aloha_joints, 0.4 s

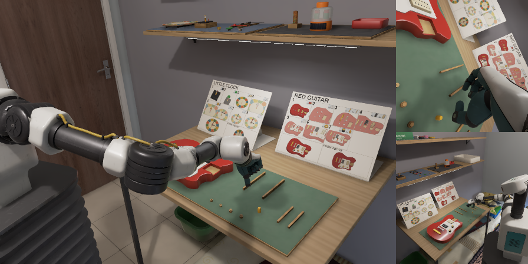R joints -14 78 89 73 -31 -14, 450 -594 900, 11 -23 -97, 98 21 6, 13, tips 18 28 107, 18 68 108, 6 44 74, -10 40 66, -21 39 60. Torso joints 349. Base. Camera -417 -850 1504, 81 42 -41, 42 -90 -8
[-0.240, 1.357, 1.559, 1.281, -0.546, -0.240, 0.13, 0.018, 0.028, 0.107, 0.018, 0.068, 0.108, 0.006, 0.044, 0.074, -0.010, 0.040, 0.066, -0.021, 0.039, 0.060, 0.349, 0.000, 0.000, 0.000]

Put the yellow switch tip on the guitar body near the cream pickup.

[0.253, 1.080, 1.073, 1.453, -1.020, -0.737, 0.11, 0.017, 0.030, 0.106, 0.018, 0.063, 0.106, 0.006, 0.044, 0.075, -0.010, 0.040, 0.066, -0.020, 0.039, 0.060, 0.349, 0.000, 0.000, 0.000]
